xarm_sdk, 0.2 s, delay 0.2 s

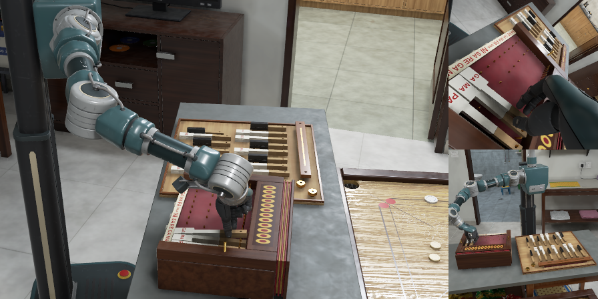R 399 -566 128, 7 -2 -100, 14 99 -1, 12, tips 15 35 126, 21 63 126, 3 61 126, -10 41 66, -21 39 60. Base. Camera 229 -1686 960, 12 86 -49, 99 -12 2
arm.set_servo_cartesian([399.1, -565.8, 127.9, -179.2, 4.4, 172.1])
arm.set_gripper_position(107)
arm.move_thumb(15.2, 34.9, 126.0)
arm.move_index(21.0, 63.0, 126.5)
arm.move_middle(3.4, 60.9, 126.0)
arm.move_ring(-9.9, 40.5, 66.2)
arm.move_little(-21.5, 39.0, 59.8)
base.move(0.0, 0.0, 0.0)

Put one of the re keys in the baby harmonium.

arm.set_servo_cartesian([403.5, -520.6, 168.6, -179.2, 4.4, 172.2])
arm.set_gripper_position(173)
arm.move_thumb(15.1, 29.6, 124.9)
arm.move_index(23.6, 64.0, 126.3)
arm.move_middle(5.6, 63.2, 125.7)
arm.move_ring(-10.0, 40.7, 66.2)
arm.move_little(-21.1, 39.8, 59.4)
base.move(-0.2, 0.0, 0.0)
